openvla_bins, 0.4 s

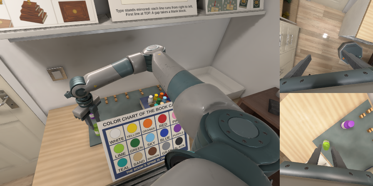R -244 168 682, 0 74 67, 42 -61 67, 40. L -655 399 91, 0 74 67, 71 -47 53, 128. Base. Head -45 42. Camera 691, 0 -74 -67

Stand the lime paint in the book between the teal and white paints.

128 134 133 128 128 128 79 128 128 128 128 128 128 255 128 128 128 128 128
